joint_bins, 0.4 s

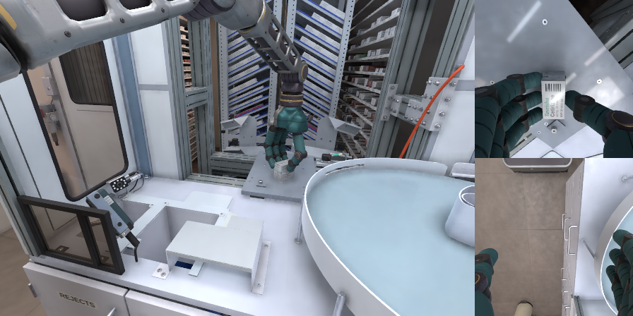R joints -21 41 16 88 -30 67 -40, 640 127 300, 0 0 -100, 0 100 0, 202, tips 0 -119 232, 37 116 235, 0 116 235, -37 116 235. L joints 65 45 -3 53 -7 63 71, 365 995 89, -1 0 -100, 70 -71 0, 35, tips 0 32 231, 37 -31 234, 0 -31 234, -37 -31 234. Torso joints 67. Camera 382 153 449, -23 89 -38, 97 25 0

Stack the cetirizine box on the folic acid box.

128 128 128 128 128 128 128 255 128 128 128 128 128 128 128 128 128 128 128 128 128 128 128 128 128 128 128 51 128 138 131 128 121 130 128 121 129 128 121 130 128
